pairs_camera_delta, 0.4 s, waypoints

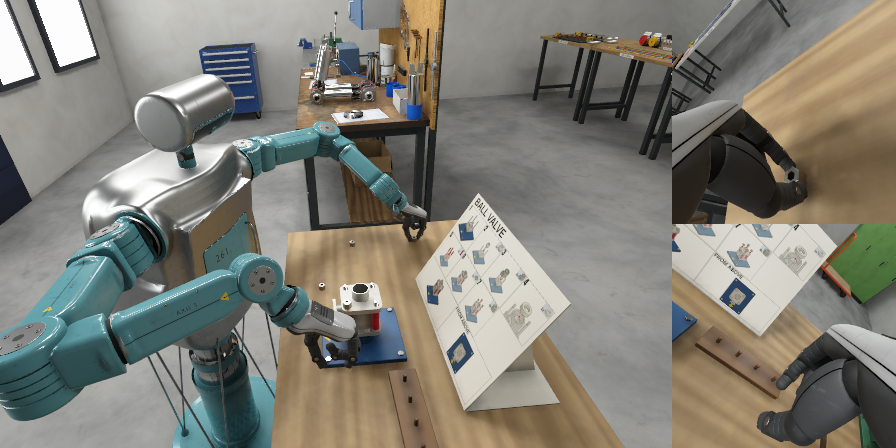R -1 234 693, 6 86 51, 100 -3 -7, 16, tips 15 25 124, 15 69 125, 6 43 74. L 257 42 1334, 6 86 51, -92 24 -31, 5, tips 15 -31 124, 16 -59 125, 6 -44 71. Base. Camera 740, -5 -86 -51

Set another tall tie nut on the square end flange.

R: position x=+0 y=+0 z=+0 rotation rx=+0.3 ry=-0.1 rz=-0.1 grip=-1 thumb thumb_x=+0 thumb_y=+0 thumb_z=+0 index index_x=+0 index_y=-1 index_z=+0 middle middle_x=+0 middle_y=+0 middle_z=+0 | L: position x=+0 y=-3 z=-2 rotation rx=-0.3 ry=-0.2 rz=+0.6 grip=-5 thumb thumb_x=+1 thumb_y=-9 thumb_z=-3 index index_x=+1 index_y=+9 index_z=-3 middle middle_x=+0 middle_y=+0 middle_z=-4 | base forward=+0 left=+1 turn_left=+0.0
